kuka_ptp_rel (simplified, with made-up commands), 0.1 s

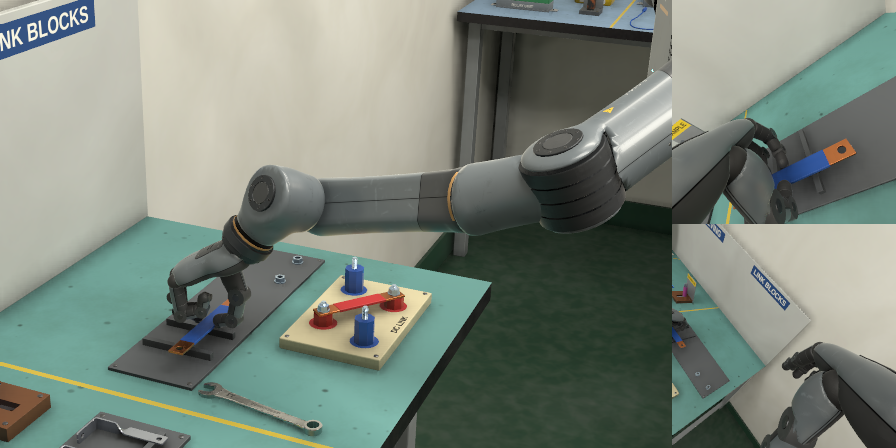R joints 74 72 -28 109 -102 102 -132, 495 -155 453, 0 0 -100, 100 0 0, 96, tips 17 -13 122, 29 106 123, 6 107 125, -18 107 121. L joints 50 50 -66 76 46 -42 44, 713 246 35, 0 0 -100, -99 11 0, 7, tips 17 -29 107, 25 -61 109, 6 -44 71, -13 -40 62. Torso joints 724. Camera 445 1500 719, 8 -92 -39, -100 -9 2

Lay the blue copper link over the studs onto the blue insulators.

R: PTP_REL {A1 0.06, A2 -0.03, A3 -0.01, A4 0.03, A5 0.00, A6 0.05, A7 0.05}
L: PTP_REL {A1 -1.30, A2 2.25, A3 1.29, A4 5.56, A5 -3.03, A6 -3.13, A7 5.15}
L: GRIP(0.0)
L: SET_thumb({thumb_x 0.8, thumb_y -1.1, thumb_z -1.0})
L: SET_index({index_x 1.0, index_y 1.0, index_z -0.8})
L: SET_middle({middle_x 0.0, middle_y 0.0, middle_z -1.6})
L: SET_ring({ring_x 0.0, ring_y 0.0, ring_z -1.6})
